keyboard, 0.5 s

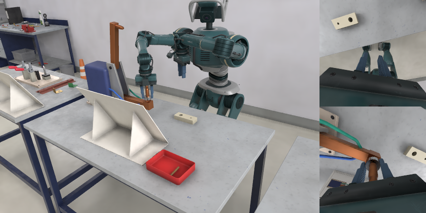R -104 583 1346, 0 100 1, 100 0 -5, 39. L 96 508 1446, 0 100 1, -41 -1 91, 30. Base. Camera 710, -3 44 90, 100 6 0

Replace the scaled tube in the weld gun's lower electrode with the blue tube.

R> w1 e59 x38
